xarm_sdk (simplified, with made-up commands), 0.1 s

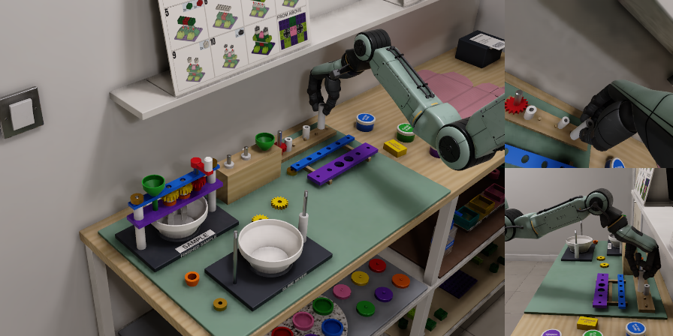R 698 -325 119, 3 -2 -100, 89 -45 3, 9, tips 19 42 148, 31 71 150, 8 71 149, -13 49 71. Base. Camera 115 1134 1000, 39 -72 -57, -87 -49 3
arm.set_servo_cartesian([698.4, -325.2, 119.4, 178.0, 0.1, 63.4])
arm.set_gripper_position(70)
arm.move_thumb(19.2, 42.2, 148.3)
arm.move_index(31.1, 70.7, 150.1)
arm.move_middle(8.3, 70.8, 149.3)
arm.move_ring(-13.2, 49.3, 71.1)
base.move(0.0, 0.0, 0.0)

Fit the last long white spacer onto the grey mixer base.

arm.set_servo_cartesian([681.2, -289.2, 139.3, 178.7, -0.2, 64.9])
arm.set_gripper_position(0)
arm.move_thumb(21.1, 53.0, 145.3)
arm.move_index(29.8, 64.5, 148.2)
arm.move_middle(8.2, 65.9, 147.2)
arm.move_ring(-13.2, 50.3, 68.1)
